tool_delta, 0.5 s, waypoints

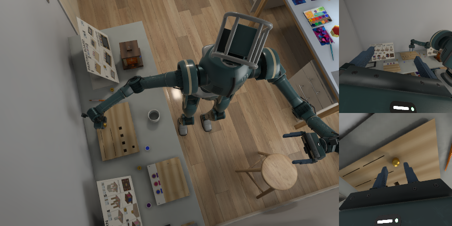R -397 1493 398, 0 100 0, -4 0 100, 44. L 548 994 161, -99 7 -9, -7 24 97, 110. Base. Camera 1571, 2 95 30, 100 -3 0

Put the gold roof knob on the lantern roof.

R501501541500500500500 L500500500 B500500500
